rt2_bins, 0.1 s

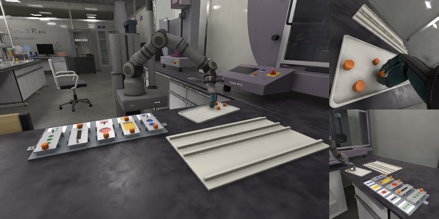R 443 327 820, 6 -3 -100, 86 -50 7, 10, tips 12 28 104, 18 51 105, 3 50 104. Base. Camera 1146 -219 1112, -87 34 -35, 37 93 -1

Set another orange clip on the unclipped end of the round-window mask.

0 128 120 138 128 128 126 255 128 128 128 128 128 128 128 128 129 128 128 128
